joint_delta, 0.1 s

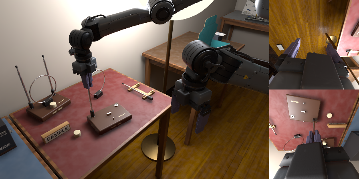R joints 55 25 3 24 -53 -76 -85, 624 -470 224, 0 0 -100, 91 41 0, 8. L joints 24 -9 -41 89 22 -114 20, 462 -37 280, 0 0 -100, 0 -100 0, 94. Torso joints 772. Base. Camera 844 255 698, -45 -69 -56, -84 54 0

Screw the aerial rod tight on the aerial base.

R471486549547538459720492 B500500500
